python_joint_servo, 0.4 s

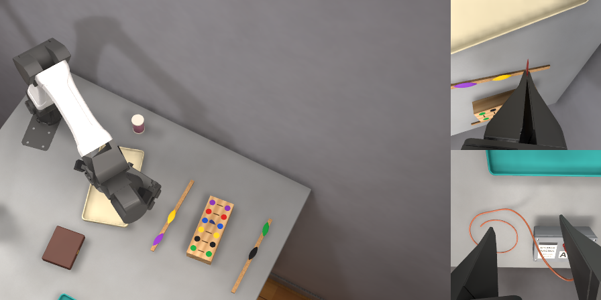R joints 1 24 76 80 90 1, 397 -293 937, 0 -1 -100, -1 100 -1, 75. L joints 40 15 100 59 118 19, 349 150 900, 38 30 -87, 24 88 41, 0. Camera 639 -443 2479, -7 42 -90, 96 27 5
right.servo_j([0.022, 0.427, 1.321, 1.392, 1.578, 0.012])
right.gripper.move(0.075)
left.servo_j([0.690, 0.253, 1.743, 1.032, 2.066, 0.333])
left.gripper.move(0.000)

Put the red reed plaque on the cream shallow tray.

left.servo_j([0.950, 0.238, 1.929, 1.161, 2.249, 0.553])
